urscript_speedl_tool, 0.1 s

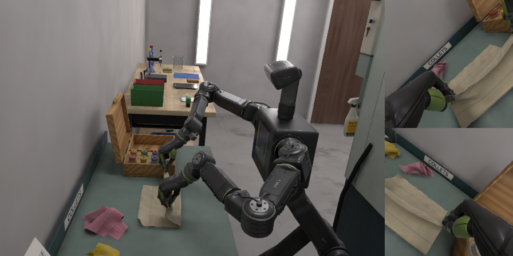R -67 703 1363, -2 99 -15, -98 -5 -19, 0, tips 16 45 124, 23 51 126, 6 45 124, -10 43 56, -22 42 51. L -44 711 1104, -8 100 1, 99 8 -11, 0, tips 13 -40 125, 24 -46 124, 6 -49 126, -10 -43 56, -22 -42 51. Base. Camera 792, 2 35 94, 100 -7 0

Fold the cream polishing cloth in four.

speedl(in_tool([-0.015, 0.049, 0.057, 0.00, 0.00, 0.00]), a=5) # right
rq_move(255) # right
set_thumb([0.000, 0.000, 0.000]) # right
set_index([0.000, 0.000, 0.000]) # right
set_middle([0.000, 0.000, 0.000]) # right
set_ring([0.000, 0.000, 0.000]) # right
set_little([0.000, 0.000, 0.000]) # right
speedl(in_tool([-0.012, -0.045, 0.053, 0.00, 0.00, 0.00]), a=5) # left
rq_move(255) # left
set_thumb([0.000, 0.000, 0.000]) # left
set_index([0.000, 0.000, 0.000]) # left
set_middle([0.000, 0.000, 0.000]) # left
set_ring([0.000, 0.000, 0.000]) # left
set_little([0.000, 0.000, 0.000]) # left
set_base([0.000, 0.000, 0.00])
